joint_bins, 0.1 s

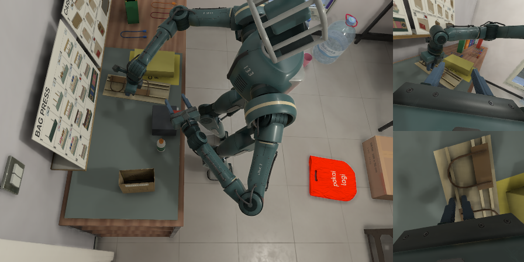R joints 75 17 -91 70 64 -74 68, 585 -78 29, 27 -5 -96, -18 -98 0, 16. L joints 22 63 -43 132 109 -16 129, 376 66 204, 36 -93 -12, -93 -36 -1, 64. Torso joints 385. Base. Camera 458 657 1259, -14 -39 -91, -99 7 12

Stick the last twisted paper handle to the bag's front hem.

128 128 128 128 128 128 128 57 128 128 128 128 128 128 128 148 128 128 128 128
